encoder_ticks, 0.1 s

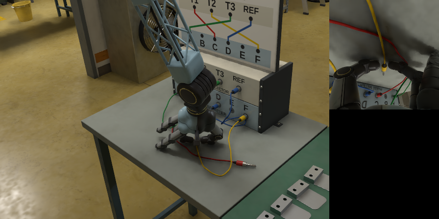R joints 22 87 -1 73 -126 -28 -31, 757 -183 6, 18 31 -93, -76 65 7, 19, tips 0 -23 157, 30 121 160, 0 20 160, -30 124 157. Torso joints 936. Camera 190 -979 735, 43 74 -52, 83 -55 -10
2299,3034,2039,2880,612,1735,1697,19,0,-23,157,30,121,160,0,20,160,-30,124,157,936

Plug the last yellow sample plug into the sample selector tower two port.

2298,3037,2037,2876,612,1731,1701,12,0,-20,158,30,124,157,0,15,160,-30,124,157,935
